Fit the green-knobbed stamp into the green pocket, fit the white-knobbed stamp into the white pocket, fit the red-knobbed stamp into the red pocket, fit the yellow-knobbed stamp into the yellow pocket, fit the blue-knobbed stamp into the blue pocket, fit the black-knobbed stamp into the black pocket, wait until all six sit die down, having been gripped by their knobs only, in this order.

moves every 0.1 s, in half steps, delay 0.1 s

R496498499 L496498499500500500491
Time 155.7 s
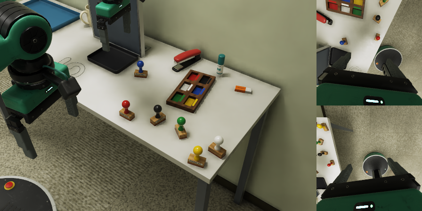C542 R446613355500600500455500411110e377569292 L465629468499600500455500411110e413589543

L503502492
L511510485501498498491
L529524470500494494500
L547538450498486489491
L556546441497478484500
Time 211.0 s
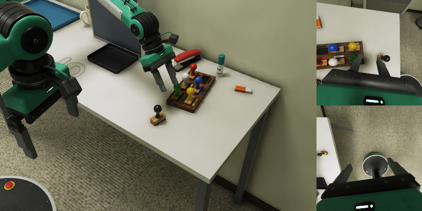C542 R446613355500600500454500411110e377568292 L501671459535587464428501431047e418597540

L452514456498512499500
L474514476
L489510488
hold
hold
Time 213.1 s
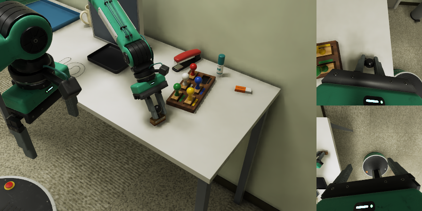C542 R446613355500600500454500411110e377568292 L497686445532587462424500435027e429598531

L498482499
L498466499
L501438503501498498500
L507416511501496498500
L520410528500492500500
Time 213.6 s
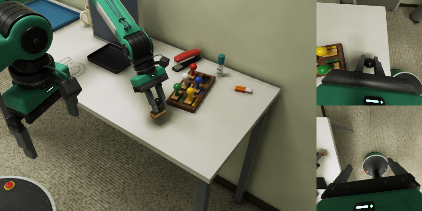C542 R446613355500600500454500411110e377568292 L498676445533587463425500434027e427597533

L540420545500488500500e483484511
L556448564500486500500
L568472574500484500500
L570488581500484500500
L569494583501484498500
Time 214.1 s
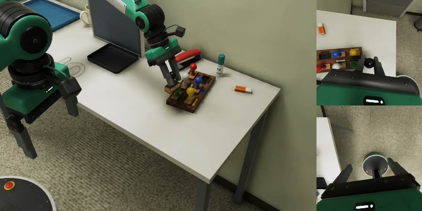C542 R446613355500600500454500411110e377568292 L512662461536587466433499426027e422594537

L569496583501484498500
L571496581501484498500e518494483
L571498581501484498500
L570500581503484499500
L565518577502484501500
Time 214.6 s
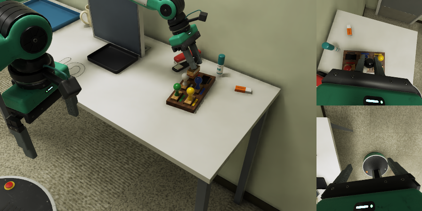C542 R446613355500600500454500411110e377568292 L531662484541587472444499417027e424594535

L559538569500486500500
L541560548501490498500
L523570527501492498500e529518470
L507554511
L499530502
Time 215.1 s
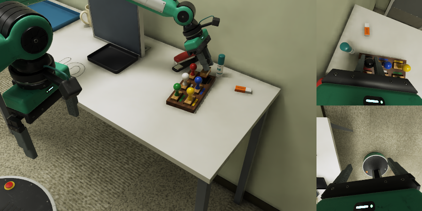C542 R446613356500600500454500411110e377568292 L543676497543587476453499412027e432598528

L494514498
hold
L496498499
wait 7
L494498498
L492502497
